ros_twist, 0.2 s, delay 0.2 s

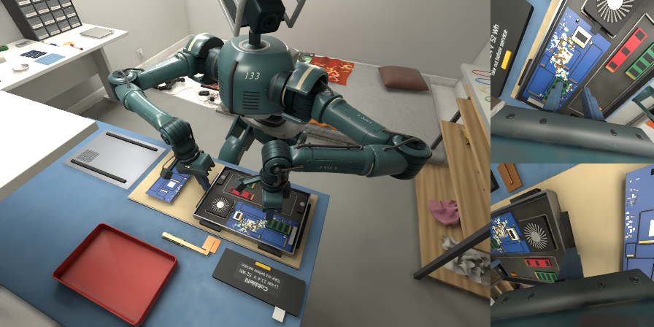R 392 86 36, -8 32 -94, 23 -92 -33, 0. L 357 297 59, -1 0 -100, -82 -57 1, 36. Base. Camera 689 463 637, -55 -41 -73, -61 80 0

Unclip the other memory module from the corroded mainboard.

right_twist: {linear: {x: 0.000, y: 0.000, z: 0.000}, angular: {x: 0.00, y: 0.00, z: 0.00}}
right_gripper: {position: 0.000}
left_twist: {linear: {x: 0.014, y: 0.069, z: -0.017}, angular: {x: -0.03, y: -0.03, z: -0.55}}
left_gripper: {position: 0.036}
cmd_vel: {linear: {x: 0.000, y: 0.000}, angular: {z: 0.00}}
